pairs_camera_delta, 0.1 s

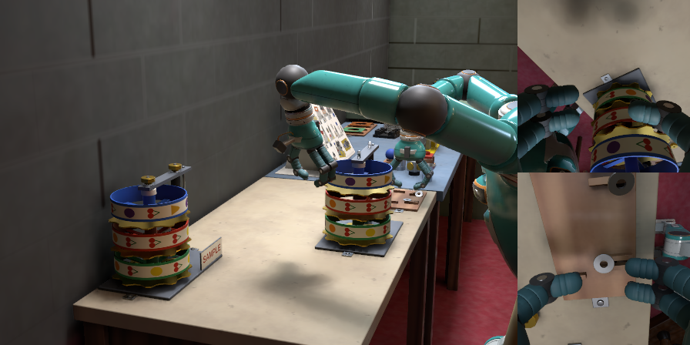R 442 47 2037, 1 97 24, 92 9 -39, 35, tips 0 -27 130, 12 25 130, -12 25 130. L 122 21 1529, 22 90 39, -58 -20 79, 41, tips 0 29 130, 12 -28 131, -12 -28 131. Base. Camera 597, -1 -97 -24

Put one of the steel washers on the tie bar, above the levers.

R: position x=+1 y=+3 z=+3 rotation rx=+0.1 ry=-0.1 rz=+0.1 grip=+1 thumb thumb_x=+0 thumb_y=+0 thumb_z=-1 index index_x=+0 index_y=+0 index_z=+0 middle middle_x=+0 middle_y=+0 middle_z=+0 | L: position x=+0 y=+0 z=+0 grip=+1 thumb thumb_x=+0 thumb_y=+0 thumb_z=+0 index index_x=+0 index_y=+0 index_z=+0 middle middle_x=+0 middle_y=-1 middle_z=+0 | base forward=+0 left=+0 turn_left=+0.0
